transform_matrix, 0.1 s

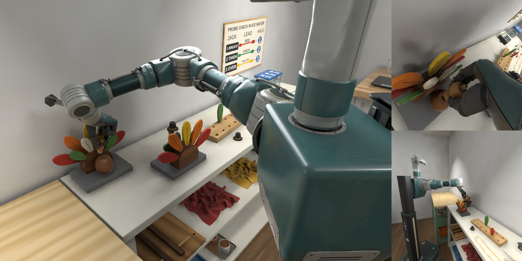R 541 -422 146, 9 -2 -100, -28 -96 0, 10, tips 15 31 124, 24 58 125, 6 55 125, -10 43 56, -22 42 51. Base. Camera 244 363 619, -2 -88 -48, -100 2 0
matrix: 0.956 -0.281 0.087 0.541 -0.280 -0.960 -0.024 -0.422 0.090 -0.001 -0.996 0.146; gripper: 0.010; thumb: 0.015 0.031 0.124; index: 0.024 0.058 0.125; middle: 0.006 0.055 0.125; ring: -0.010 0.043 0.056; little: -0.022 0.042 0.051
base: 0.000 0.000 0.000

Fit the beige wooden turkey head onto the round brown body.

matrix: 0.956 -0.279 0.091 0.541 -0.278 -0.960 -0.023 -0.423 0.094 -0.003 -0.996 0.141; gripper: 0.000; thumb: 0.016 0.046 0.119; index: 0.022 0.049 0.122; middle: 0.006 0.048 0.122; little: -0.021 0.041 0.051
